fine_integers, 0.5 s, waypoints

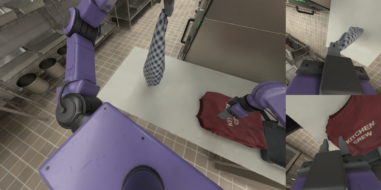R 471 -220 193, 0 0 -100, 95 -30 0, 36. L 554 235 501, 49 5 -87, -85 -17 -49, 2. Base. Head 36 62. Camera 103 38 677, 38 28 -88, 59 -81 0
47117,-21993,19328,25346,18534,19,3627,55422,23505,50055,-20964,17454,-5108,179,0,0,0,6279,10812

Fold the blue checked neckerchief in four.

46914,-22309,19372,25349,18529,22,3627,56180,18126,49997,-20173,18557,-5333,0,1037,39,760,6259,10817
